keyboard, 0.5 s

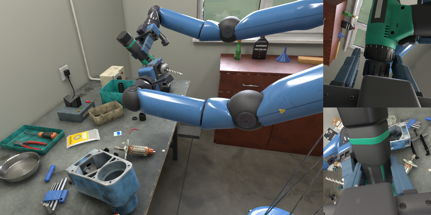R -95 233 817, -30 49 -82, -75 41 52, 46. L -19 285 770, 35 -6 93, -21 -98 1, 58. Camera 1456, -2 51 86, 100 5 0

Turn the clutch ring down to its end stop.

R> a1 x10 L> a1 r1 w1 x15
